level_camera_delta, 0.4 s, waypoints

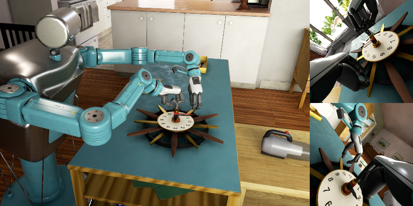R 98 541 989, 30 95 10, 90 -31 29, 0, tips 21 44 81, 17 47 124, 6 43 74. L 189 590 1099, 1 100 0, -21 0 98, 25, tips 16 -27 124, 21 -66 125, 4 -66 125. Base. Camera 655, 1 47 88, 100 -1 0

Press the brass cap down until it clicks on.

R498527500498500504500t500500500i498508503m500500500 L502503500500500500500t500500500i501500500m500500500 B500500500
